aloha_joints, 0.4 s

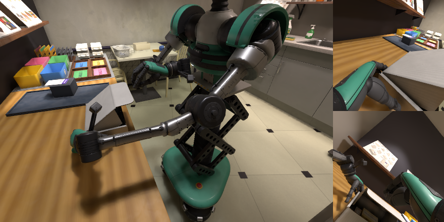R joints 42 21 -81 132 -50 -100 64, 405 21 1035, 79 -8 -61, 61 5 79, 0, tips 15 44 123, 22 51 126, 4 49 125, -12 51 122, -28 53 109. L joints 54 12 -23 45 80 -75 -20, 594 57 878, -42 -59 -69, -81 58 0, 96, tips 15 12 123, 21 -106 124, 4 -106 125, -13 -107 122, -28 -104 102. Torso joints 279. Base. Camera 545 564 1291, -37 -74 -57, -90 44 0
[0.942, 0.203, -0.393, 0.782, 1.391, -1.316, -0.351, 1.00, 0.015, 0.012, 0.123, 0.021, -0.106, 0.124, 0.004, -0.106, 0.125, -0.013, -0.107, 0.122, -0.028, -0.104, 0.102, 0.738, 0.360, -1.418, 2.300, -0.867, -1.742, 1.114, 0.00, 0.015, 0.044, 0.123, 0.022, 0.051, 0.126, 0.004, 0.049, 0.125, -0.012, 0.051, 0.122, -0.028, 0.053, 0.109, 0.279, 0.000, 0.000, 0.000]

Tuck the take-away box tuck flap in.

[0.940, 0.205, -0.393, 0.787, 1.390, -1.316, -0.349, 1.00, 0.015, 0.012, 0.123, 0.021, -0.106, 0.124, 0.004, -0.106, 0.125, -0.013, -0.107, 0.122, -0.028, -0.104, 0.102, 0.702, 0.397, -1.501, 2.194, -1.024, -1.682, 1.264, 0.00, 0.015, 0.044, 0.123, 0.021, 0.049, 0.125, 0.005, 0.049, 0.124, -0.012, 0.051, 0.122, -0.028, 0.053, 0.109, 0.278, 0.000, 0.000, 0.000]
